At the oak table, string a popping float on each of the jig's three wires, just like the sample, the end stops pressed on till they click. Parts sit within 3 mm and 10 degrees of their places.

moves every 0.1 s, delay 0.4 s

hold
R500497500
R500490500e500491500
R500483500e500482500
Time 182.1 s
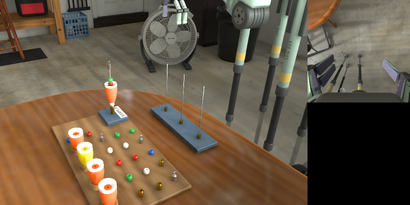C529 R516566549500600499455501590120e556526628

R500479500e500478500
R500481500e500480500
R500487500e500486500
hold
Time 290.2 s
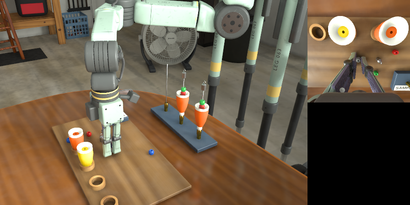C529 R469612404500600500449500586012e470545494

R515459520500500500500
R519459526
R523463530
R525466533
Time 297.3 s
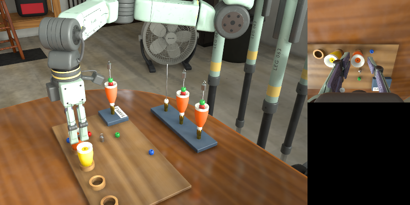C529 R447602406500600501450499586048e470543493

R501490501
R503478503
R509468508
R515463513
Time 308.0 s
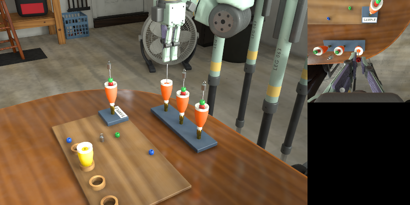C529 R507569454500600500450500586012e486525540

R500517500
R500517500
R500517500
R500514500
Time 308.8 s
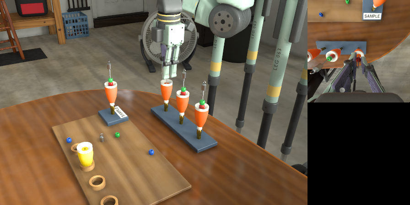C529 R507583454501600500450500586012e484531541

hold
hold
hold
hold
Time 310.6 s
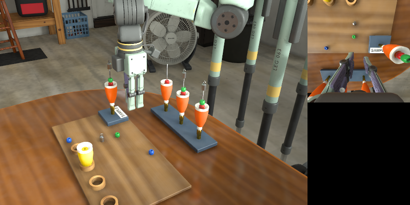C529 R479596429501600501450500586027e473537517

R498504497
hold
R500500500
hold
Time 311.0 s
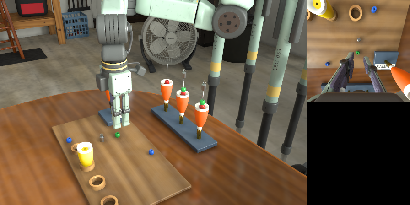C529 R472603421500600501450499586027e471541511

hold
hold
R500511500
R500522500500500500497
R500521500
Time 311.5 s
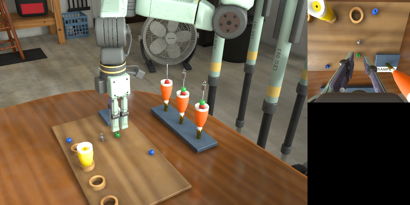C529 R472604421500600500450500586027e471541511

R500514500500500500483
R500507500
hold
hold
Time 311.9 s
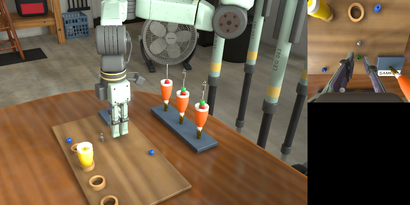C529 R472610421500600501450500586024e471544511

R500500500
hold
hold
R501490501
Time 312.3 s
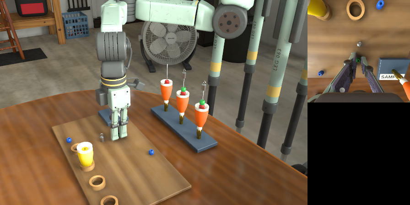C529 R472612421500600500450500586012e471545511

R502478502
R506466505
R510461509
R515457515
R520457520
R525457523
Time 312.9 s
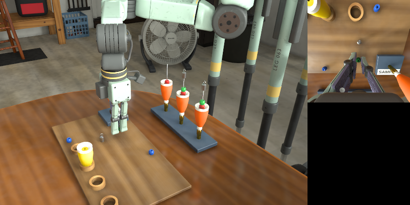C529 R473604422500600500450500586012e471541512

R528461525
R529465528
R532467531
R534470532
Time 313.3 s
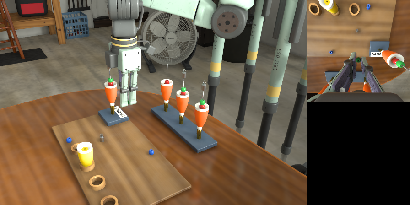C529 R481585430499600500450500586012e475531520

R534474532
R529483528
R524490524
R517497516
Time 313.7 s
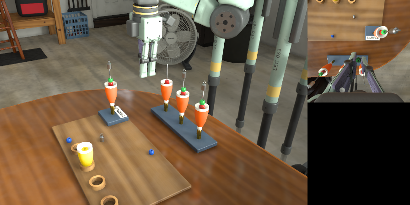C529 R495570443499600499450500586012e481524531

R511502509
R505503504
hold
hold
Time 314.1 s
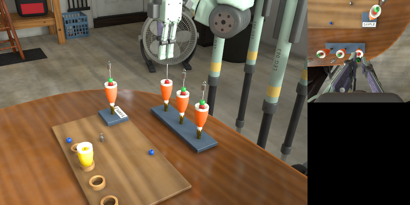C529 R506565453499600500450500586012e485523539

hold
R500507500e501500502
R500514500
R500514500
R500511500
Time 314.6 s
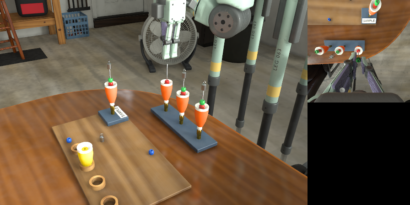C529 R507565454500600500450500586012e486523540

R501512500
R500516500
R500522500
R500524500
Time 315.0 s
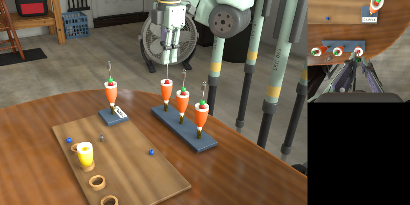C529 R507570454500600500450500586012e485525540

R500518500
R500511500500500500515
R500505500
R500502500
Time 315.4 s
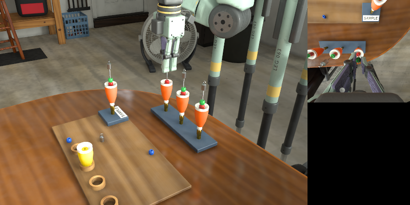C529 R507579454500600500450500586012e484529541

hold
hold
hold
R491499494
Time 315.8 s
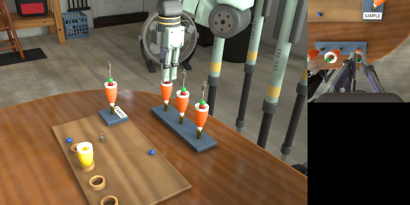C529 R507583454500600500450500586023e484531541

R481499487
R473501481500501500500
R469504477500503500500
R467507474500504500500
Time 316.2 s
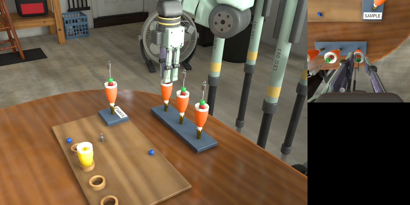C529 R506583453500600500450500586027e483531540

R468510473499504501500
R469512473499504501500e491501478
R470514473499504501500
R471515473500504501500
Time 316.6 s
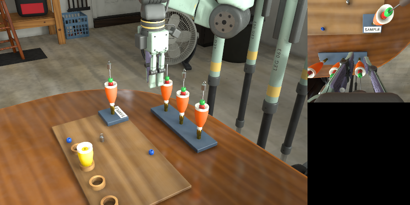C529 R493585444501600501453500588027e479532532

R470517473500504501500
R471518473499504501500
R472518474499504501500
R474518476499504501500
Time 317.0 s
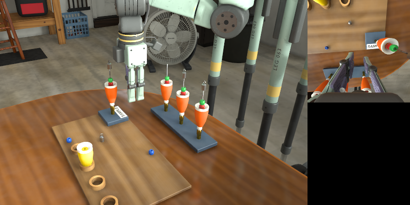C529 R479590432501600501458500591027e475534522

R477518479499504501500
R483515484499504500500
R490510490500504500500
R495505495
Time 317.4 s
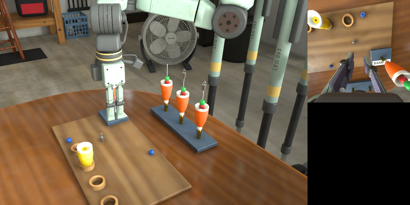C529 R467598421500600501464500593027e472538511

R498502498499501501500
hold
hold
hold
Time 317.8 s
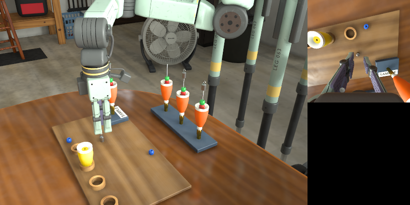C529 R462603416501600501469499595027e471540505

R500512500
R500523500500500500497
R500522500
R500514500500500500473
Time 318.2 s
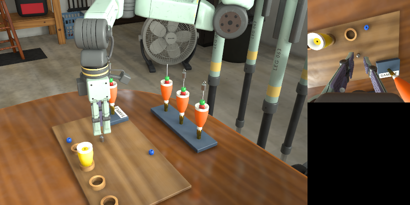C529 R462603416500600500469500595027e471541506

R500507501
hold
R500500500
hold
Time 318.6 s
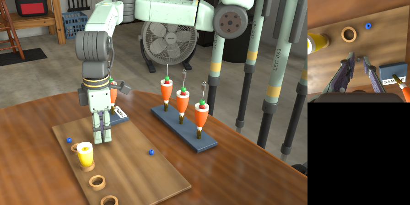C529 R462612416500600500469500595020e470545506

hold
R501489501
R502478502500501500500
R506471505500508500500
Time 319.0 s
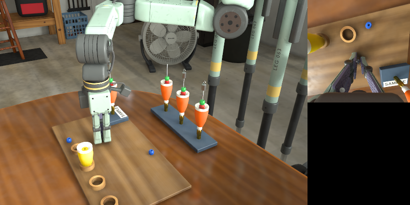C529 R462612416500600500469500595009e470545506

R510468507500515500500
R513467511500518500500
R515468513500519499500
R518471515500519499500
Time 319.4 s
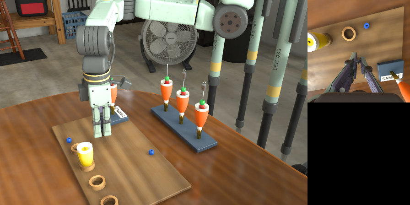C529 R463604417500600500474500597008e471541507

R520473517501519499500
R522474518501519500500
R522476519500519500500
R523478520500519499500
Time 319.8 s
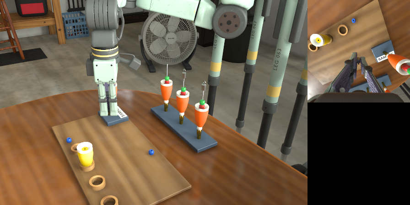C529 R469590423500600499502501600008e473532513

R523479520500519499500
R524480520500519499500
R525481521500519499500
R526482522501519499500e512489518
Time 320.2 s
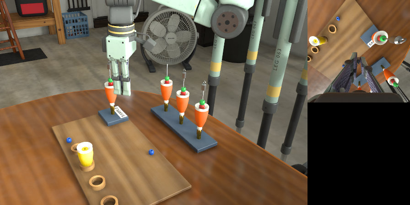C529 R479580431499600500530501595008e477524521

R526483522501519499500e507500517
R526485522500519499500e508501517
R526488522500519499500e514492519
R526491522501518499500
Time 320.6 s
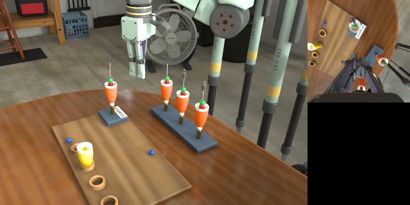C529 R490571440499600500556501583008e483517530

R525494520500518499500e512496517
R518498515500519499500e504506511
R510502509500518499500e503503507
R504503503500511499500e503499503
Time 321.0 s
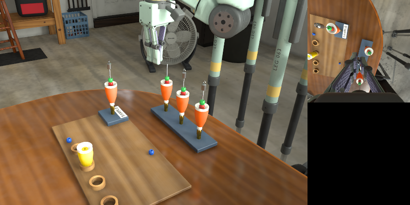C529 R502565450499600500577500564008e489515538

Re501499501
R500500500
hold
hold
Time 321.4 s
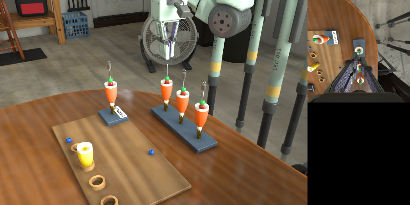C529 R507565454500600500590500544008e491515542

R500503500500508500500e499502500
R500507500500515500500e495509498
R500509500500511500500e494510498
R500509500e496507499
R500509500
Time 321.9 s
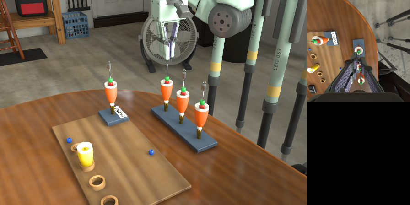C529 R507566454500600500592500539008e491516542

R500509500
R500509500
R500509500
R500509500
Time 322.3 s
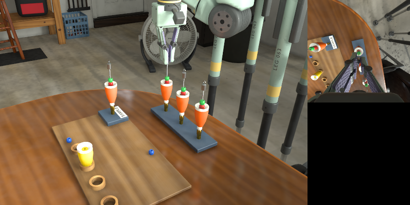C529 R507570454500600500595500530008e489519542

R500509500
hold
hold
R499505500
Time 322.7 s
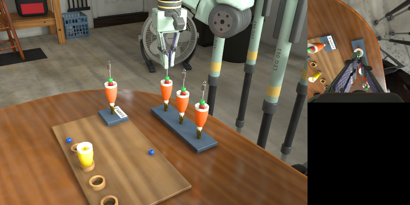C529 R507573454500600500595500530008e488520542

R500501500
R500500500
R500499500
hold
hold
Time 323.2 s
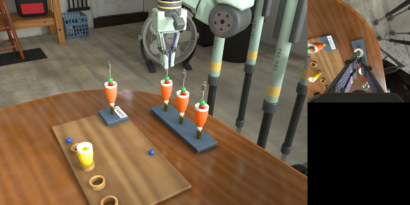C529 R507573454501600500595500530008e488520542

R500499500500500501518
hold
hold
hold
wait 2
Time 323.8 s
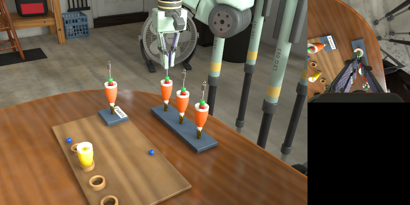C529 R507572454500600500595500530012e489520542

R499494500
R499484499
R498476499500500500523
R496472498
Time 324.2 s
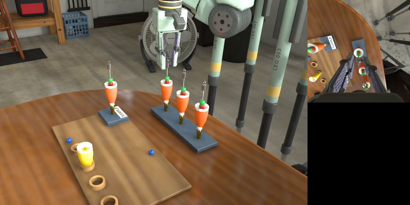C529 R507572454500600500595500530026e489520542

R493471496
R490472493
R487475492
R484478490
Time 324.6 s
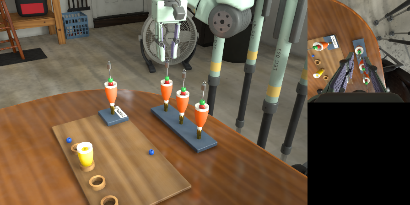C529 R506563454499600500595501530032e490517541

R485484491
R489491494
R494496497500500500500
R498498498
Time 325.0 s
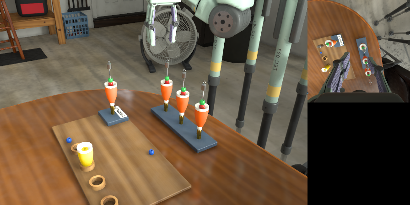C529 R501551450500600500595500530049e489512537

hold
hold
hold
hold
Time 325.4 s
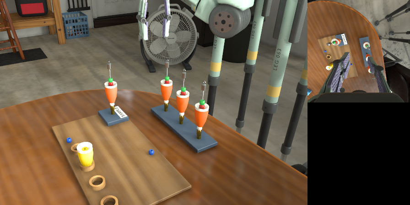C529 R498549448500600500595500530049e489511535

hold
hold
hold
hold
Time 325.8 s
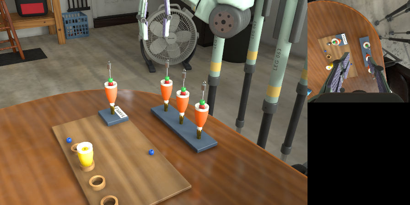C529 R498549448500600500595500530049e489511535

hold
hold
hold
hold
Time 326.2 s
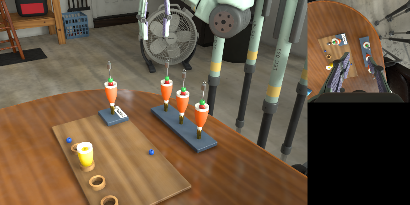C529 R498549448500600500595500530049e489511535

done
